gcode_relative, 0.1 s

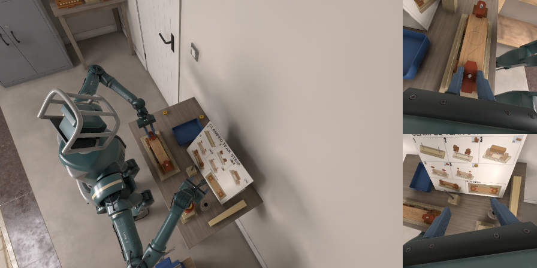R 397 -353 1101, 57 24 -79, 38 -92 -1, 82. L 333 107 902, 1 -71 -70, -100 0 -1, 27. Base. Camera 172 -546 2189, 31 35 -88, 86 -50 10

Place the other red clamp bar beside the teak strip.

T2 G91 G1 X0.0 Y0.0 Z0.0 A0.0 B0.0 C0.0 S1.4
